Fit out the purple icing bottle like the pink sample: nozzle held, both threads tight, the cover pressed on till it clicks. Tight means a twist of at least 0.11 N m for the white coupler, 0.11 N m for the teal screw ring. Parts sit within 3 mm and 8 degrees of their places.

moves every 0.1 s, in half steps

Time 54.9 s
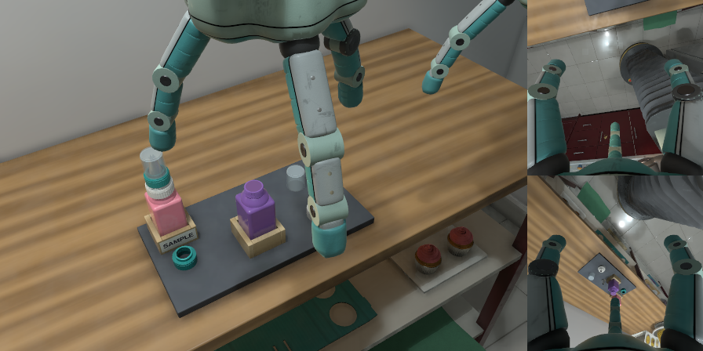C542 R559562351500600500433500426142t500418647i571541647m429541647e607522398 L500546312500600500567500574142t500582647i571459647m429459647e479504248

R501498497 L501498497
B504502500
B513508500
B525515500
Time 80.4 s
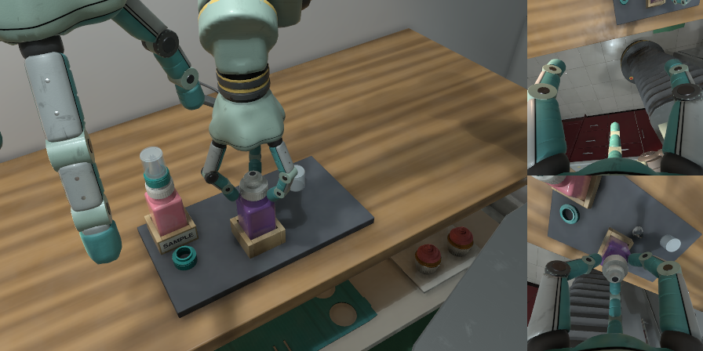C542 R491607368500600500584500555045t500470646i526515647m473515646e554531395 L470544311500600500567500574142t500582647i571459647m429459647e450503246

R502498499500336500500
R503498501500336500500
R502498499498338501500
R502496499498338501500
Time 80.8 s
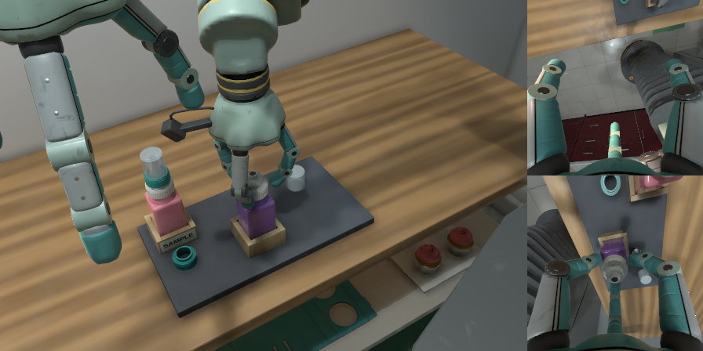C542 R491607368500600500511500599045t500470646i526515647m473515646e554528394 L470544311500600500567500574142t500582647i571459647m429459647e450503246

R504498499500338500500
R504498499500340500500t500504500i496498500m503498500
R504498499500350500500t500509500m508495500
R502496499500366500500t500504500i496498500m504498500
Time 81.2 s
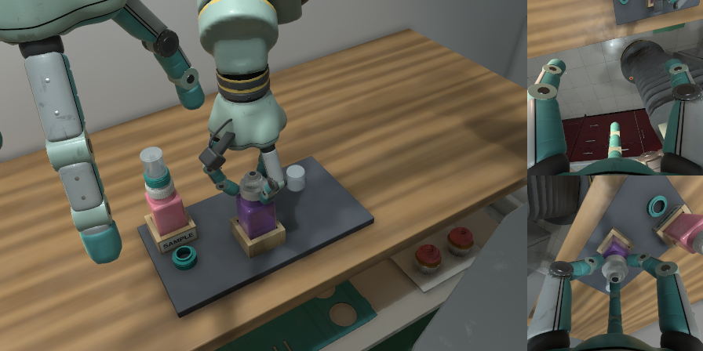C542 R491607368500600500433500574036t500475647i523514647m477513647e553525393 L470544311500600500567500574142t500582647i571459647m429459647e450503246

R502498499500406500500t500505500i496497500m504498500
Rt500503499i496497498m505498498
Rt500512496i487492494m515492494
Rt500516493i481489490m520489490
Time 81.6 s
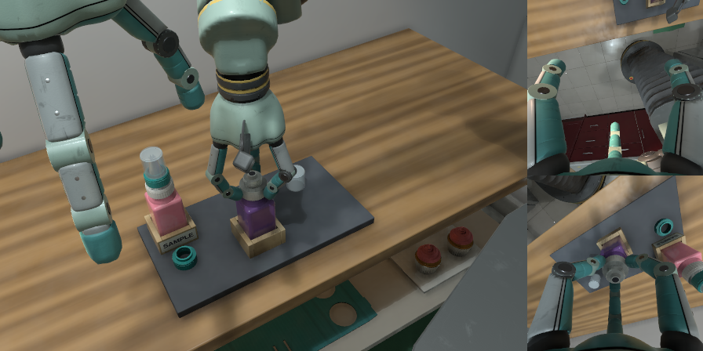C542 R491607368501600500413500550033t500476647i521513646m479512646e553524392 L470544311500600500567500574142t500582647i571459647m429459647e450503246

hold
hold
R502496499500544500500i483489491
R502496499500590500500
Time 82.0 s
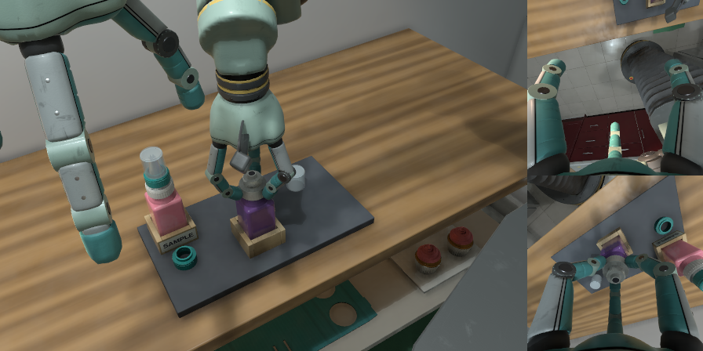C542 R491607368501600500415500553032t500477646i521512646m479512646e553524392 L470544311500600500567500574142t500582647i571459647m429459647e450503246

R502496499500626500500
R504498499501642502500
R504498499501646502500t500516492i479489489m521487488
R504498499501648502500t500518491i477487487m523486487
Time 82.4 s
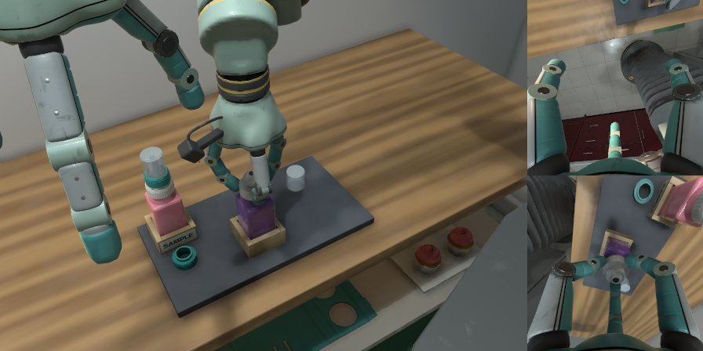C542 R491607368500600500479500598032t500477646i521512646m479512646e553526393 L470544311500600500567500574142t500582647i571459647m429459647e450503246

R502496499500650500500t500520490i474486485m525484485
R502496499500650500500e500524506
R502496499500650500500
R504496499500650500500
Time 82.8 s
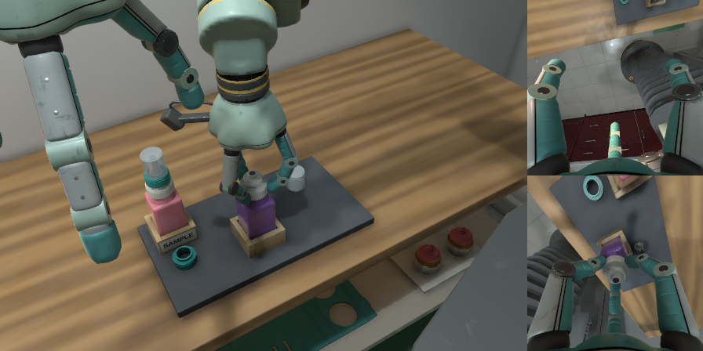C542 R491607368500600500556500583031t500477646i521512646m479512646e554529394 L470544311500600500567500574142t500582647i571459647m429459647e450503246

R504498499500650500500
R504498499500650500500
R502496499500650500500
R502496499500650500500
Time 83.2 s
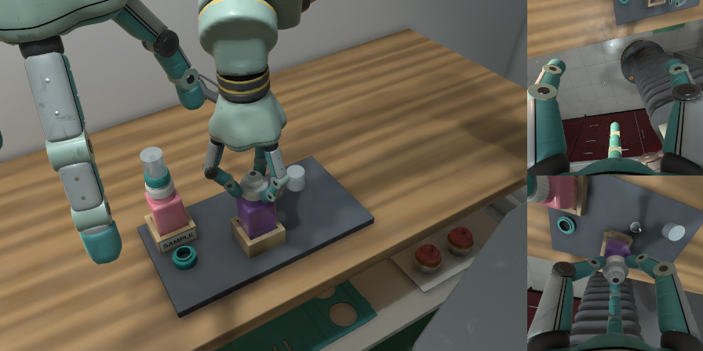C542 R491607368500600500597500526031t500477646i521512646m479512646e554532395 L470544311500600500567500574142t500582647i571459647m429459647e449503246

R502496499500650500500
R504496499500650500500
R504498499500650500500
R504498499500650500500
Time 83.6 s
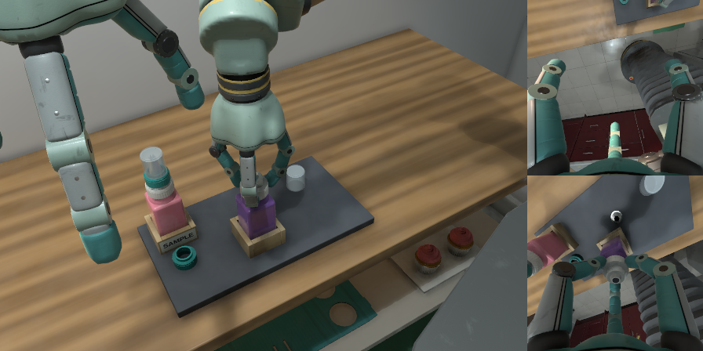C542 R491607368500600500580500440031t500477646i521512646m479512646e555536396 L470544311500600500567500574142t500582647i571459647m429459647e449503246

R502498499500650500500
R504496499500650500500
R502496499500650500500
R504496499500646500500e498536501
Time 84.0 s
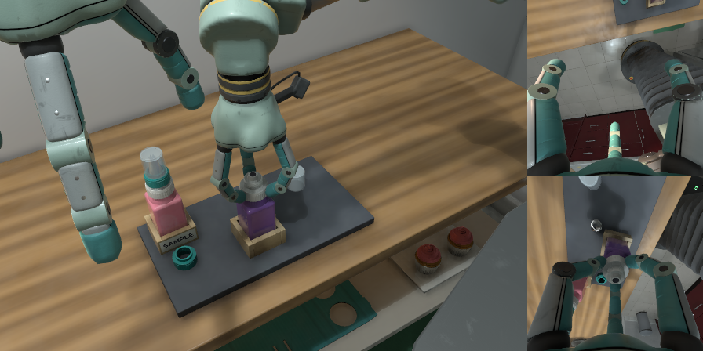C542 R491607368500600500512500401031t500477646i521512646m479512646e555540396 L470544311500600500567500574142t500582647i571459647m429459647e449503246

R502496499499626498500
R504498499499604498500
R502496499500586500500
R502496499500576500500t500514494i482489491m519488490
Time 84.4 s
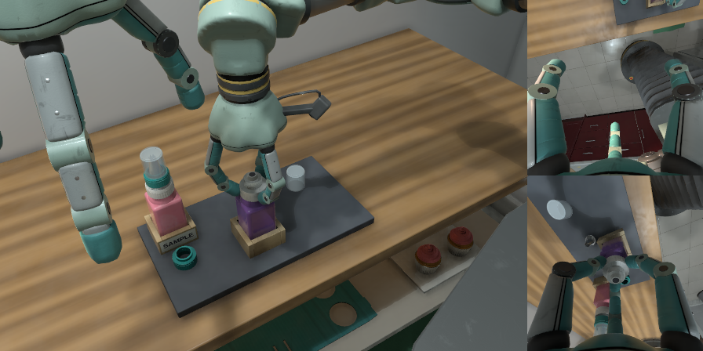C542 R491607368500600500460500408031t500477646i521512646m479512646e555545397 L470544311500600500567500574142t500582647i571459647m429459647e450503246

R504496499500572500500i482490491m518489490
R502496499500570500500
R502496499500572500500t500514494m517488491
R502496499500572500500t500515494i480490490m518487490
